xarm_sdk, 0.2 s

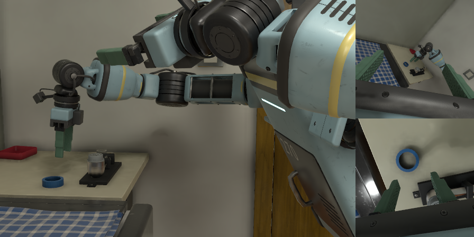R 646 -345 946, 10 -4 -99, -17 -98 2, 58. L 446 242 1247, 59 -80 -7, -71 -56 42, 110. Base. Camera 447 976 1248, -8 -98 -16, -100 8 0
right.set_servo_cartesian([645.6, -345.2, 946.3, 178.7, -6.1, -9.8])
right.set_gripper_position(448)
left.set_servo_cartesian([446.5, 242.2, 1247.1, 99.1, -64.6, 28.0])
left.set_gripper_position(850)
base.move(0.0, 0.0, 0.0)

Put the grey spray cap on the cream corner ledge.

right.set_servo_cartesian([614.5, -353.4, 952.1, 178.8, -12.2, -10.8])
left.set_servo_cartesian([446.6, 242.0, 1247.0, 99.2, -64.5, 28.0])
base.move(0.1, 0.0, 0.0)
